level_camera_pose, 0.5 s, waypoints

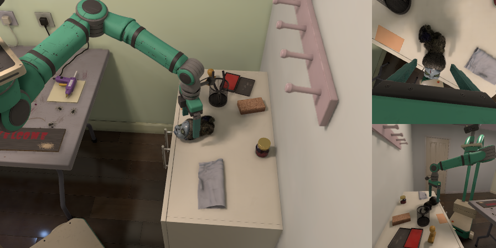R 6 1085 909, 0 100 0, 34 0 -94, 112. Camera 1160, -1 77 64, 100 1 0
R502771477500600500534500406112

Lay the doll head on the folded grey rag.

R501784477500600500534500406106
